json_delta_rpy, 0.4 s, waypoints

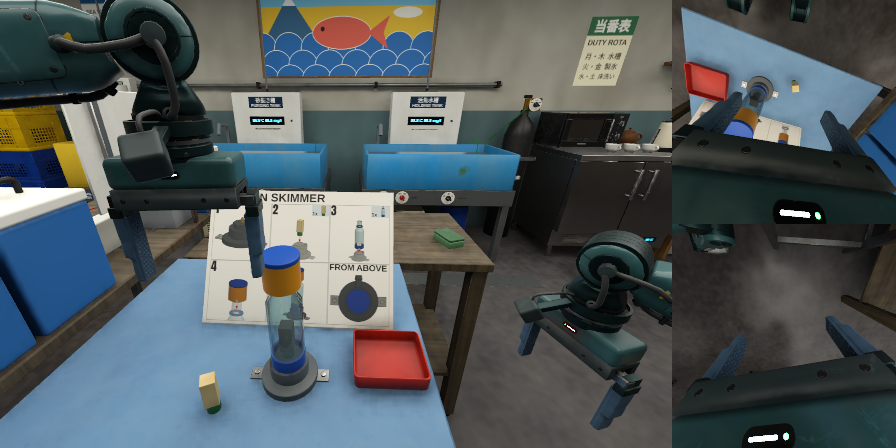R 402 -360 828, 0 1 -100, 98 18 1, 110. L 398 126 1048, 0 0 -100, 0 100 0, 110. Base. Head -3 23. Camera 123 -6 1212, 92 -5 -39, -6 -100 0

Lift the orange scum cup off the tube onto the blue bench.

{"right": {"position": {"x": -1.2, "y": 0.3, "z": 1.3}, "rotation": {"roll": -0.1, "pitch": -0.1, "yaw": 0.0}}, "left": {"position": {"x": -1.4, "y": 0.8, "z": 0.6}, "rotation": {"roll": -0.1, "pitch": -0.1, "yaw": 0.0}}, "base": {"forward": 46.1, "left": -12.3, "turn_left": -1.6}}
